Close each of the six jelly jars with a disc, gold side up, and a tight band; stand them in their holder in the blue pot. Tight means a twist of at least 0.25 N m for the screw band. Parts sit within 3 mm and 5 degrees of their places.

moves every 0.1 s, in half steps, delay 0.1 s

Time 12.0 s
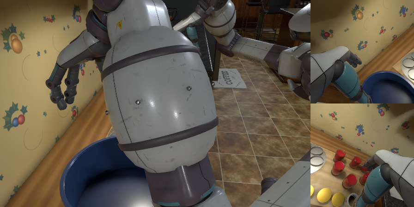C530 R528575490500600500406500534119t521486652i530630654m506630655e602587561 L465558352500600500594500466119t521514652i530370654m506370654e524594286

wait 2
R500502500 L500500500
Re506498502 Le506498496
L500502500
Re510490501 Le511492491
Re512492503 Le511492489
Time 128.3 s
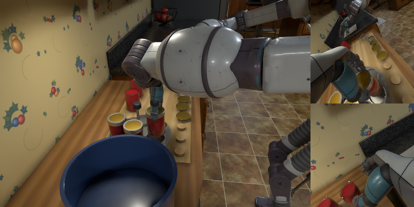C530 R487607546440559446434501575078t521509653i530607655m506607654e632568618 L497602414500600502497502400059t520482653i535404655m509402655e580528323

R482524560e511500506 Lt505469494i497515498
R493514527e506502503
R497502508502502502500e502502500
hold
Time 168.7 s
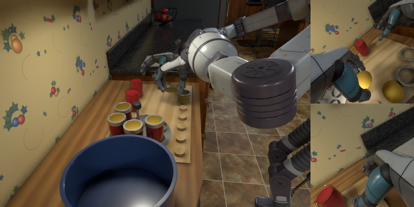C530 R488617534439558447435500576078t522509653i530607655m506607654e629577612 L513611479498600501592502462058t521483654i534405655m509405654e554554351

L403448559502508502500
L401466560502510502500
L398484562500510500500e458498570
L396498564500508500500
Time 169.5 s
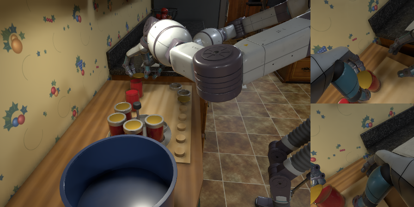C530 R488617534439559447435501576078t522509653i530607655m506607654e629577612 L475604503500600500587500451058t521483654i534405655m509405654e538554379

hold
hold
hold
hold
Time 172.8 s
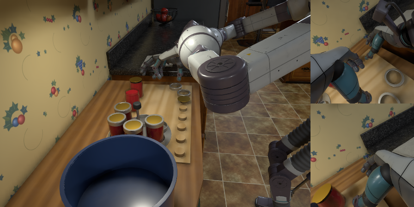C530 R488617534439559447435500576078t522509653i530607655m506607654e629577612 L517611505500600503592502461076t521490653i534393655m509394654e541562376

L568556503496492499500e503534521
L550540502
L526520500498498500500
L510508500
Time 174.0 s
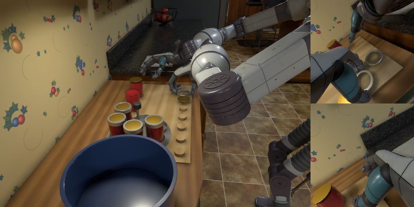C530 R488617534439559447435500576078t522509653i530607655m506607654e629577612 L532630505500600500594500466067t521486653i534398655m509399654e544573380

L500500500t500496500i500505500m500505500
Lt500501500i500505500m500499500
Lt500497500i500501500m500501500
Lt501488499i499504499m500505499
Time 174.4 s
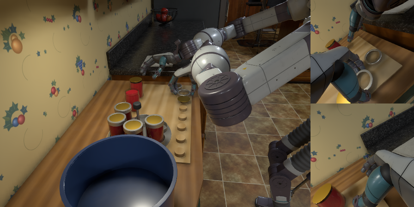C530 R488617534439559447435500576078t522509653i530607655m506607654e629577612 L532631505500600500593500464063t521486654i534403655m509402654e544573380

L500496500t502480498i499507499m499509498
L494470499t502480498i499509499e492480499
L486440500t501480497i499511499m500510498e486464498
L460416499e482452497
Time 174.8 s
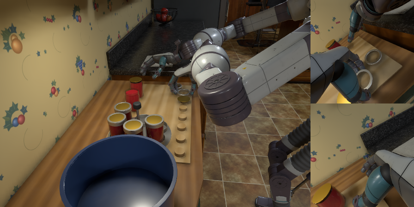C530 R488617534439559447435500576078t522509653i530607655m506607654e629577612 L532629505500600500593500464060t521483653i534403655m509403654e543572380

R501502496 L435410499e482450497
R498502477 L415406498e482448497
R491500454 L409408499e484448499
R489502429 L405416498e486452502
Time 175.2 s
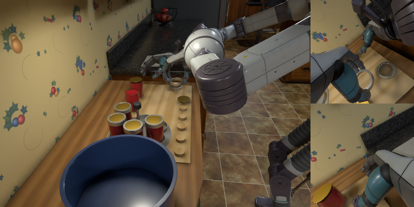C530 R488617533439558447435500576078t522509653i530607655m506607654e629577612 L521611505500600500593500464060t521483653i534403655m509403654e540562379

R487502419 L399424497e485454504
R490504427 L391440498
R493502446 L385456497
R494500473 L381472498
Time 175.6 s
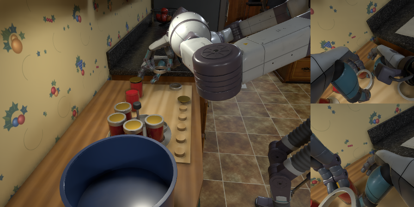C530 R485617518439559447434501575078t522509653i530607655m506607654e621581604 L500596505500600500593500464060t521483653i534403655m509403654e537553380

L382486501e490488521
L401498500e490492521
L425500500502500502500e493494515
L462504500
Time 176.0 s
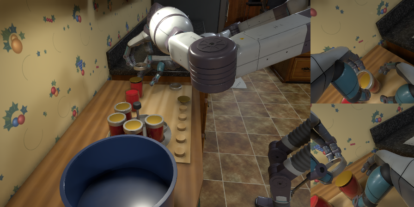C530 R485617515439559447435500576078t522509653i530607655m506607654e619582601 L477592505501600500593499464060t521483653i534403655m509403654e535550385

L486500500
hold
R502500500
hold
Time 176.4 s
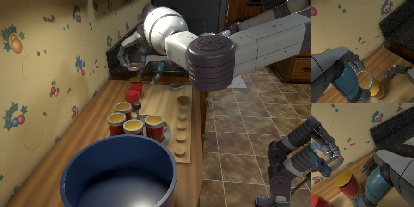C530 R485617514439559447435500576078t522509653i530607655m506607654e619582601 L472592505500600500593500464060t521483653i534403655m509403654e534550386

hold
R500502500
hold
hold
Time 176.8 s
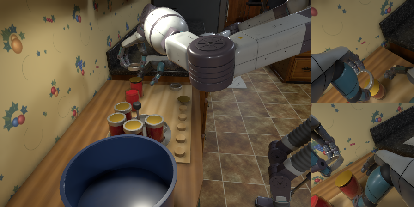C530 R485618515439559447435500576078t522509653i530607655m506607654e619583601 L472593505500600500593500464060t521483653i534403655m509403654e534550386

hold
R482518485t499505500i500497500m500497500e485504483 L500500500498484502500
R465534468t499506500i500495500m500495500e470514463 L502500498498466502500
R454544458t500506500m500495500e462522449 L502500500498444502500
R456542462t500505500i500495500m500495500e468522450 L498502498498428500500
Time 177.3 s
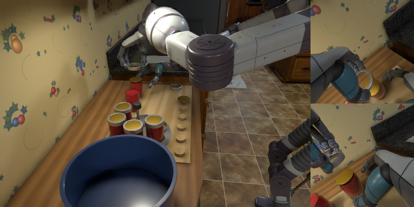C530 R482621511439558446434500575071t521512653i530604655m506604654e616584598 L472592505499600500597501475060t521483653i534403655m509403654e534550388

R465534470t500505500i500495500m500495500 L500500502498412500500
R475524478i500495500m500495500 L502498502498404500500
R490514488t500504500i500501500m500495500 L504500503496400499500e481494604
R497506495t500505500i500497500m500499500 L502500500496402499500e478450598
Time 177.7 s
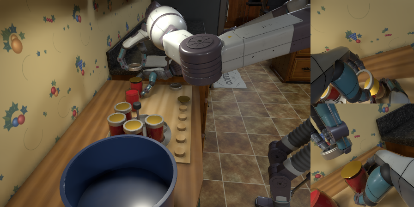C530 R474628505439559447434500575062t521517653i530600655m506599654e611587589 L472593504500600500595500531060t521483653i534403655m509403654e530553403

Rt501517498i500490499m500495499 L500496500496410501500e476404585
Rt502528495i500482497m500491498 L500496500496418499500e479382576
Rt502530495i499481497m500489498 L500498498496422499500e488382575
Rt502531494i499480497m500487498 L498496498496422497500e495396578
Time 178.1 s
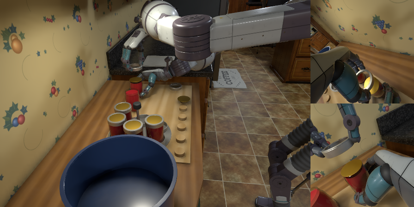C530 R474628505439559447434500576059t522519653i530598655m506598654e610588588 L473593505500600500558500582060t521483653i534403655m509403654e527538420

R498494500 L498494500498426498500e502418573
R500482500500500498500i500480497 L498496500498438498500e504446560
R498468498 L498494500498456500500e505466541
R498460498500500498500 L500496498
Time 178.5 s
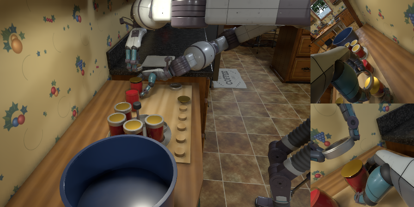C530 R474628505439559447434501576058t521519653i530598655m505598655e610587589 L472593504501600499511501599060t521483653i534403655m509403654e526522433

R500464500502500498500 L502496498500494500500
R502478500
R502490500
hold
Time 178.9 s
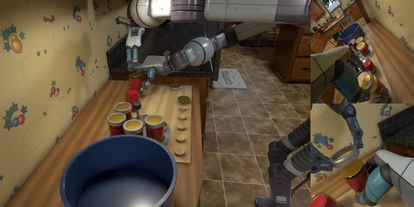C530 R473622505440560448435500576058t521519653i530597655m505598655e609584590 L473592504501600499501501600060t521483653i534403655m509403654e527520435

hold
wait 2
R502498498
R502498498
L502500500
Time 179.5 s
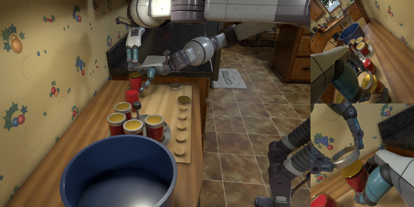C530 R473621505440560448435500576058t521519653i530597655m505598655e609584590 L473592504501600499502501600060t521483653i534403655m509403654e527520436

hold
hold
L501516496500500502500e500492500
Re497492504 L499532496499500504500e502486502
L499536496e503486505
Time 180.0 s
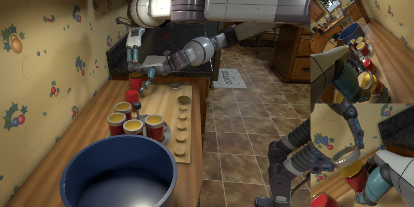C530 R473621504440560448435500576058t521519653i530597655m505598655e609584590 L473593504501600499502501600060t521483653i534403655m509403654e527519436

L498528500502500502500e501492506
L500522500e501494506
L502520498e499498506
Rt504532493 L500510498e501488506
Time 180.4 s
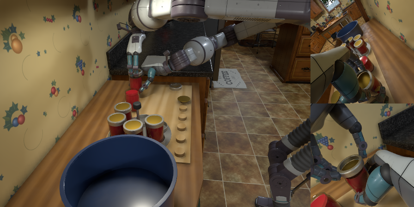C530 R474622504440560448435500576058t520519653i530597655m505598655e608583590 L472600504499600499502501600060t521483653i534403655m509403654e527518437

L500512498e501490508
L500508500
hold
Rt506532493m501488497
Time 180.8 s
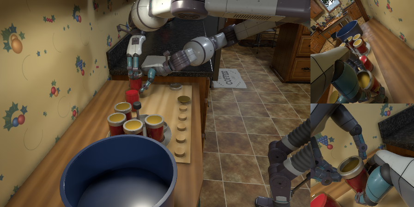C530 R473622504440561448435500576058t519519653i530597655m505598655e608583590 L472602503499600499502501600059t521483653i534403655m509403654e527515438

hold
L502504500500498498500
L504502501500490498500e502494512
Rt507531494 L504498503500482500500e505484521
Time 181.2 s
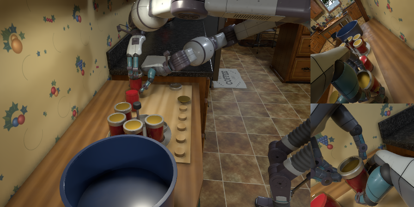C530 R473622504440561448435500576058t519519653i530597655m505598654e608583590 L472601503499600499501501600059t521483653i534403655m509403654e527515438

L504492503500478500500
R504496503498500500500 L502490500500478498500
L502482498502488498500e499494504
L500472500502502500500e504468501
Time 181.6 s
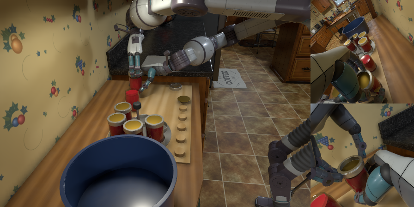C530 R474621504440560447434501576058t521519653i530597655m506598654e608583590 L472600504499600499487501599060t521483653i534403655m509403654e528514442

L502464500500520500500e509444497
R502498500 L502468500500530500500e506452491
L502480500500524500500e502474488
Le501490494
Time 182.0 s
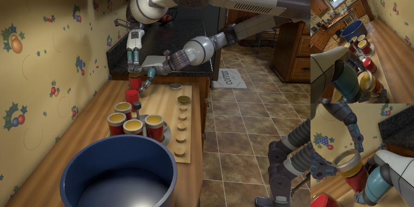C530 R474621504440560447434501576058t522519653i530597655m506597654e608583590 L472594504499600499497501600060t521483653i534403655m509403654e529506441

hold
hold
hold
hold
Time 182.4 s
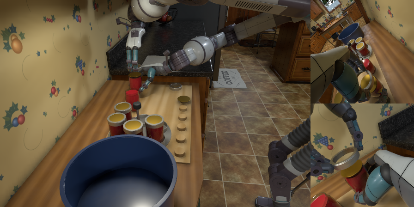C530 R473621504440560447434501576058t522519653i530597655m506597654e608583590 L472593503499600499502501600060t521483653i534403655m509403654e529504440

L502496500
hold
hold
hold
